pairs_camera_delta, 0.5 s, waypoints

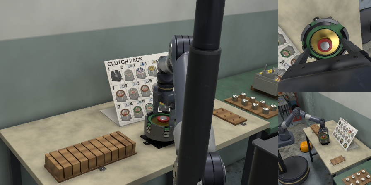R 100 99 1479, -4 92 38, 50 35 -80, 110. Base. Camera 749, 5 -93 -38

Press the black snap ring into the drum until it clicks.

position x=+5 y=-47 z=-46 rotation rx=+0.1 ry=+0.0 rz=+0.1 grip=+1 | base forward=+0 left=+0 turn_left=+0.0
